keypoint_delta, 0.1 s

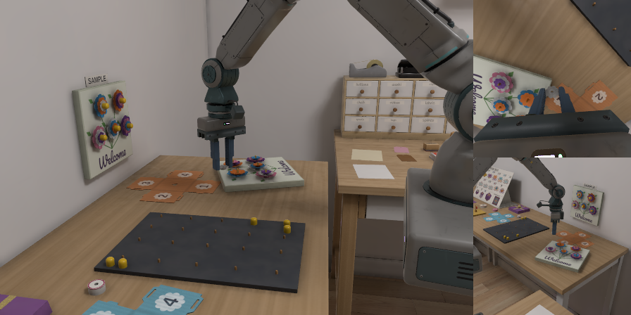R -42 297 955, -1 100 1, -84 0 -54, 26. Base. Camera 1175, -1 28 96, 100 2 0

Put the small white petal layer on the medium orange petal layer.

R526506546496501497503501503 B500500500
